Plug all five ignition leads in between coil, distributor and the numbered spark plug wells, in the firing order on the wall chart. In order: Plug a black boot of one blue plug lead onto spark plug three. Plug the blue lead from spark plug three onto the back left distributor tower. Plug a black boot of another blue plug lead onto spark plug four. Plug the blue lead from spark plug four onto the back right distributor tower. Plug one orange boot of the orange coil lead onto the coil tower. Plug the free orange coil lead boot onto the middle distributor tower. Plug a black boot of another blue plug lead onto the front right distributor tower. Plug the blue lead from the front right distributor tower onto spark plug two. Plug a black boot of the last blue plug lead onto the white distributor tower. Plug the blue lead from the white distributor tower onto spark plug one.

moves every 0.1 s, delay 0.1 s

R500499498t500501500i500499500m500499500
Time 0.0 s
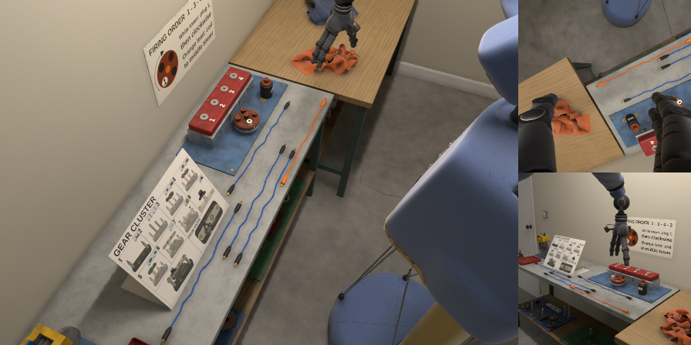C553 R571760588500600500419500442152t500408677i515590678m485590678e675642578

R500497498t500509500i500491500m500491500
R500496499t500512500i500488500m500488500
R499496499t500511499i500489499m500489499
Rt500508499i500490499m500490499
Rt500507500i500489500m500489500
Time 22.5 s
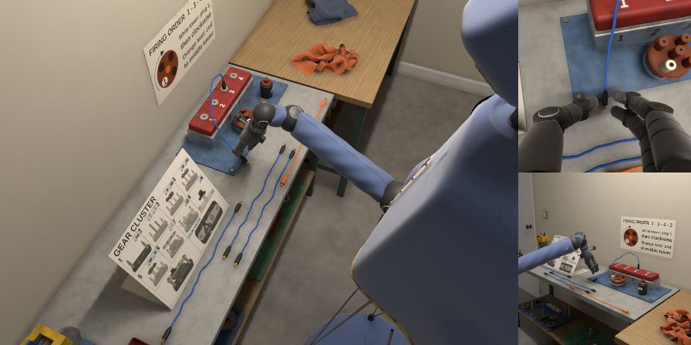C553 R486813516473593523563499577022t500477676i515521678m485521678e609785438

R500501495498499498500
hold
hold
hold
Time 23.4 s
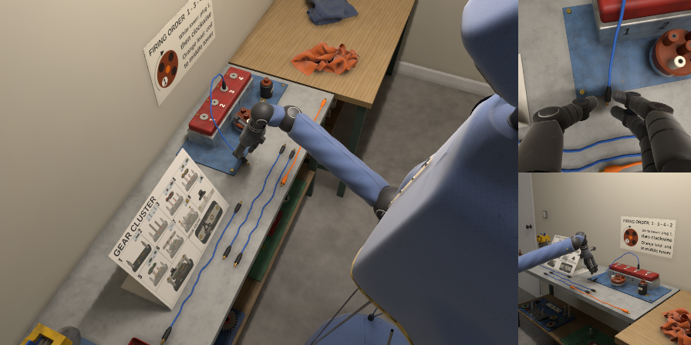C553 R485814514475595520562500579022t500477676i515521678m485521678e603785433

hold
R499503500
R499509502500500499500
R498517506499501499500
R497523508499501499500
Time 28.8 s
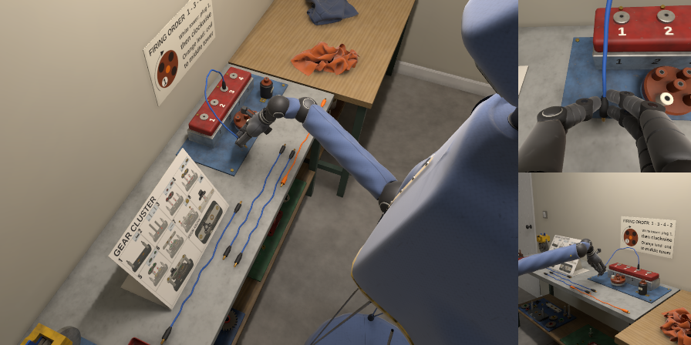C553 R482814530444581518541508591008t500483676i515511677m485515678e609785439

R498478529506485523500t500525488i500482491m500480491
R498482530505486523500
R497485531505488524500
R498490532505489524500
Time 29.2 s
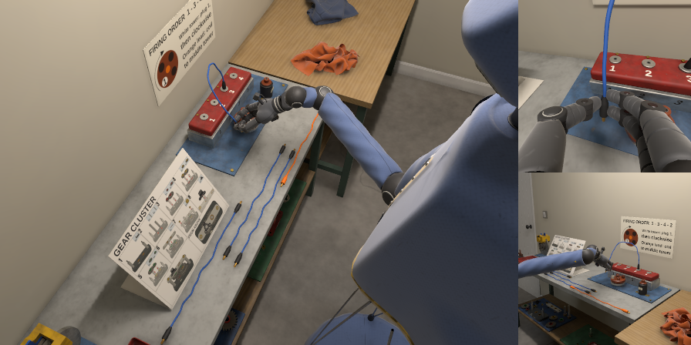C553 R480805542419558509517510598007t500483676i515511677m485515678e612784447

R499495530505491524500
R500499528505493522500
R500502522505495518500
R500502515504497513500t500522490i500484493m500482492
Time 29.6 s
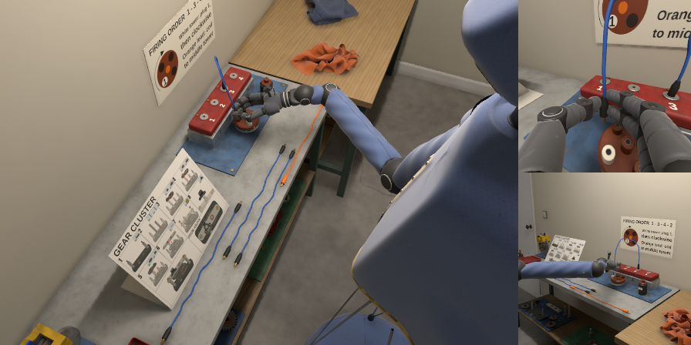C553 R479803557403525499500505600007t500483676i515511677m485515678e612778462

R500502509502498508500t500517493i500488495m500486494
R500499504501499504500
hold
hold
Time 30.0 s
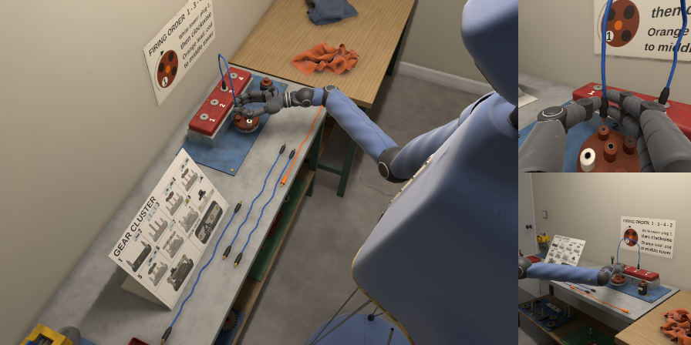C553 R479803560401515497497502600008t500483676i515511678m485515678e611776466

hold
hold
R501501499
R502504499499500499500
R503507500499500498500
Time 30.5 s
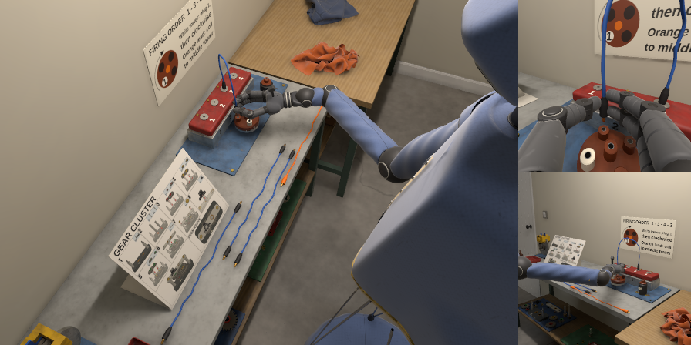C553 R479804560401515497497502600008t500483676i515511678m485515678e611776466

R503507500499500498500
R502506499
R501505499
R500503499
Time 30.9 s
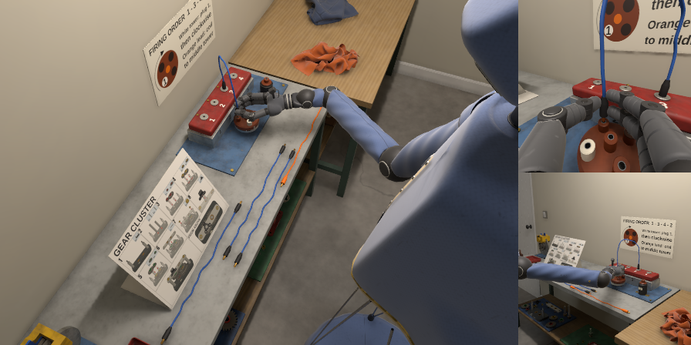C553 R480807561401517496497503600008t500483676i515511678m485515678e612776467

R500501499
hold
Rt500519492i500487494m500485494
Rt500521490i500485493m500483493
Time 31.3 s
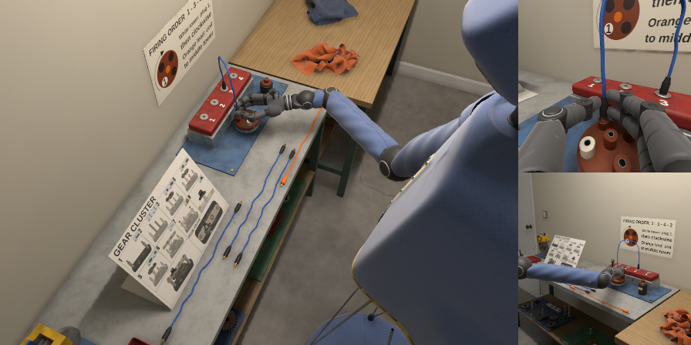C553 R480808561401517496497503600008t500483676i515511678m485515678e612776467

Rt500524489i500483492m500481492
Rt500525488i500482491m500480491
R500503498
R500506498
R500508499
R500508499
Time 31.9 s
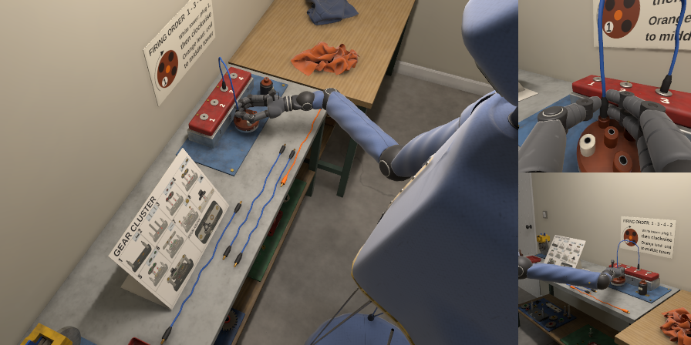C553 R480810561401516496497503600007t500483676i515511677m485515678e612775468

R500511498
R500512498
R500509498
R500508498
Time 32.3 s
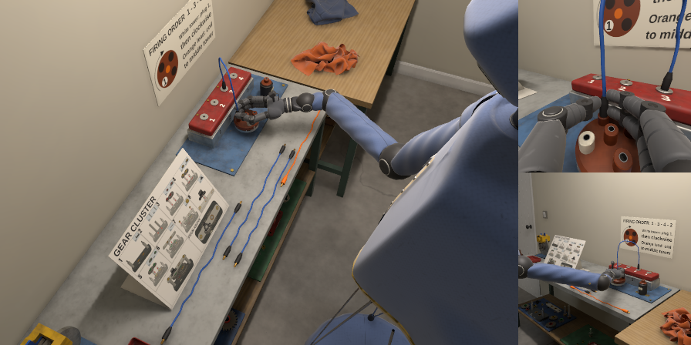C553 R480811561401516496497503600007t500483676i515511677m485515678e611775469

R500502498
R500497498
R500496498
hold
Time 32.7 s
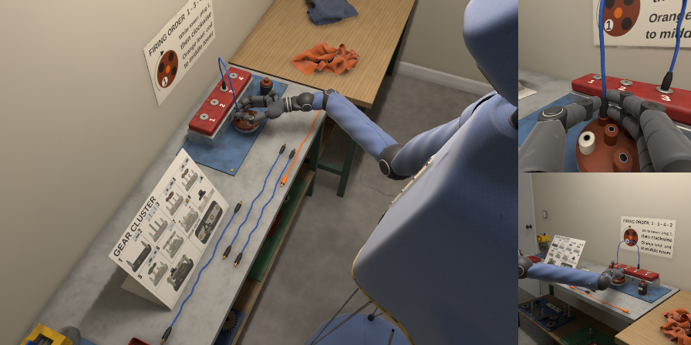C553 R480811561402517496497503600007t500483676i515511677m485515678e612775468

hold
R500498498t500522490i500484493m500482493
Rt500511495i500494497m500492496
Rt500499500i500506500m500502500
Rt500494501i500510501m500506500
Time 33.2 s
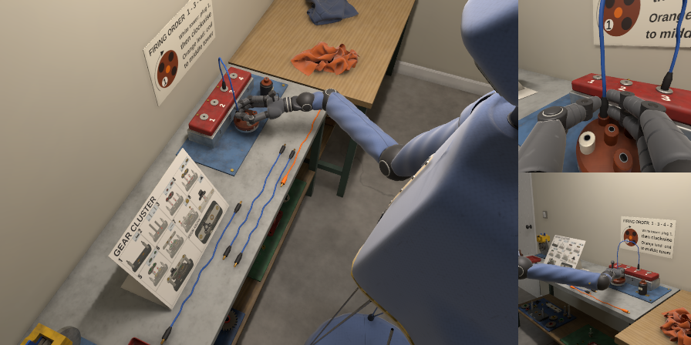C553 R480811561402517496497503600009t500483676i515513678m485516678e612776468

Rt500494501i500510501m500506500
R500499499t500494501i500506501
R501499499t500498500i500502500m500502500
R503497499
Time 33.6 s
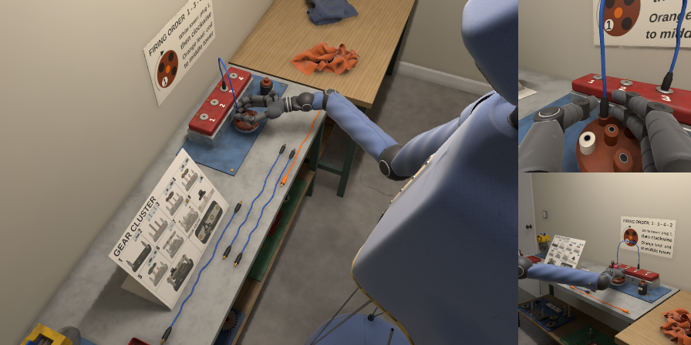C553 R480811561402517496497503600022t500477677i515521678m485522678e612775468

R507494499t500501500m500499500
R513491498500499499500t500501500
R520489496501497498500
R526489493505494496500
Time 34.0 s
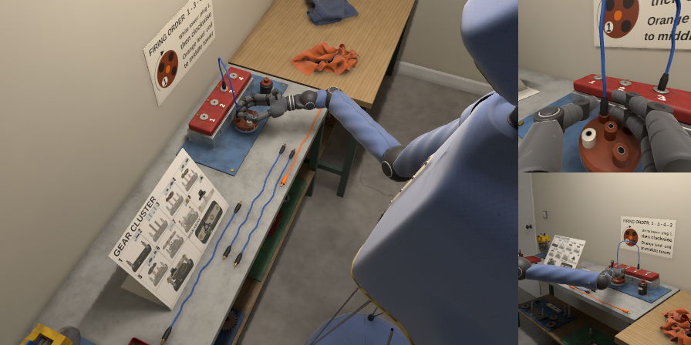C553 R485808560402519495495503600021t500477677i515521678m485521678e616776467

R530490489508492493500
R530495483512491488500e538499510
R528501476515490483500e546498512
R524506473516489479500e550491522
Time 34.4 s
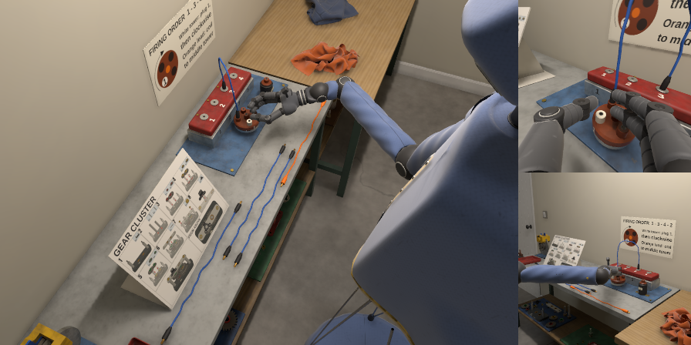C553 R497807554407536488483489598021t500478677i515521678m485521678e631777470

R519510472516488477500e539486528
R516510474514485476500e522479536
R514509476512483475500e516468552
R513506481510482475500e514454567
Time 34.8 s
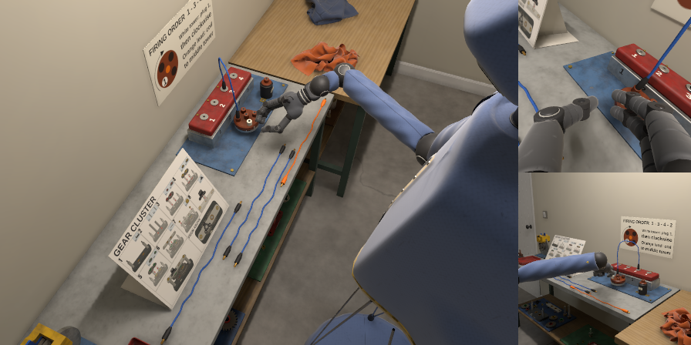C553 R505812543428567483459478589021t500478677i515521678m485521678e644770483

R514505484509482476500e507446571
R515503487508483478500e496446563
R514502488508484479500e486450554
R513501488510484480500e480452547
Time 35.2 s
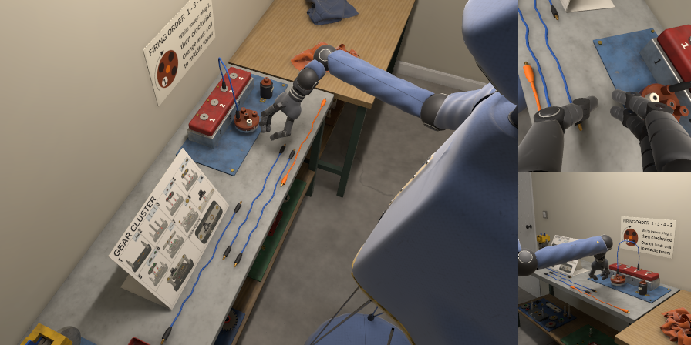C553 R511816537457588480434485573021t500478677i515521678m485521678e645749508

R512500489511484481500e475456540
R511499490511485483500e473458535
R509500490510486484500e472456533
R509500491510487485500e472454531
